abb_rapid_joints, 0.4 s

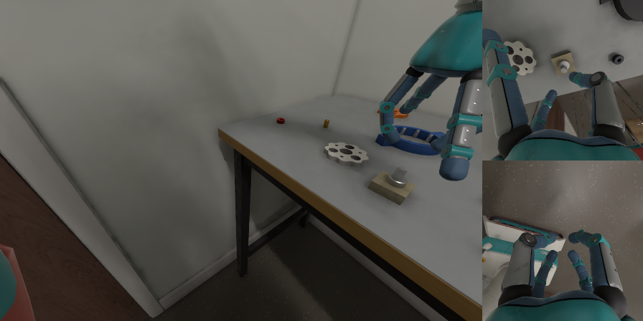R joints -11 51 -101 76 -40 -33 -24, -154 -410 451, -2 0 -100, -89 45 1, 30, tips 0 -22 123, 21 0 123, 0 22 123, -21 0 123. L joints 96 20 -82 80 -84 82 -5, 445 -23 912, 0 0 -100, 11 -99 0, 31, tips 0 22 123, 95 0 110, 0 -22 123, -96 0 109. Torso joints 406. Base. Head 34 34. Camera 150 50 1016, 68 47 -57, 56 -83 0
T_ROB_R: MoveAbsJ [-11.5,51.4,-101.2,76.4,-40.4,-33.4,-24.2], vmax, fine, tool0;
T_ROB_R: g_MoveTo 30.0;
T_ROB_R: Set_thumb [0.0,-21.9,123.3];
T_ROB_R: Set_index [21.1,0.0,122.9];
T_ROB_R: Set_middle [0.0,21.5,123.0];
T_ROB_R: Set_ring [-21.1,0.0,122.9];
T_ROB_L: MoveAbsJ [95.8,19.7,-81.6,80.1,-84.4,82.4,-5.1], vmax, fine, tool0;
T_ROB_L: g_MoveTo 31.0;
T_ROB_L: Set_thumb [0.0,22.2,122.7];
T_ROB_L: Set_index [94.7,0.0,110.0];
T_ROB_L: Set_middle [0.0,-22.2,123.4];
T_ROB_L: Set_ring [-95.7,0.0,109.1];
Set_torso [406.1];
Set_base [0.0,0.0,0.0];
Set_head [34.4,34.4];

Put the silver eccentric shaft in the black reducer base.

T_ROB_R: g_MoveTo 30.1;
T_ROB_R: Set_thumb [0.0,-22.0,123.3];
T_ROB_R: Set_index [21.4,0.0,123.3];
T_ROB_R: Set_middle [0.0,21.4,123.7];
T_ROB_R: Set_ring [-21.4,0.0,123.3];
T_ROB_L: MoveAbsJ [94.1,19.0,-83.5,80.0,-85.8,80.3,9.2], vmax, fine, tool0;
T_ROB_L: g_MoveTo 31.2;
T_ROB_L: Set_thumb [0.0,22.3,122.7];
T_ROB_L: Set_index [96.4,0.0,108.4];
T_ROB_L: Set_middle [0.0,-22.1,123.6];
T_ROB_L: Set_ring [-96.7,0.0,108.5];
Set_head [34.3,34.4];
